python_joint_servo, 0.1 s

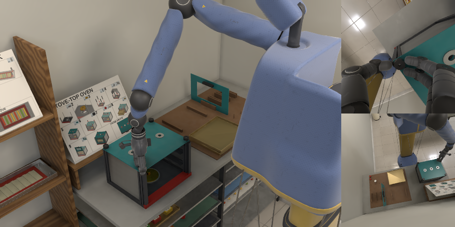R joints 112 -20 -128 100 -42 13 -116, 538 300 226, 0 0 -100, 82 -58 0, 27, tips 0 -26 159, 15 24 160, -15 24 160. Torso joints 907. Base. Camera -582 1253 1440, 59 -60 -54, -72 -69 -2
arm.servo_j([1.954, -0.357, -2.236, 1.747, -0.733, 0.226, -2.019])
arm.gripper.move(0.027)
arm.move_thumb(0.000, -0.026, 0.159)
arm.move_index(0.015, 0.024, 0.160)
arm.move_middle(-0.015, 0.024, 0.160)
torso.move(0.907)
base.move(0.000, 0.000, 0.000)

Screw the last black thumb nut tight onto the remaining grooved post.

arm.servo_j([1.915, -0.334, -2.204, 1.739, -0.792, 0.206, -2.351])
torso.move(0.908)
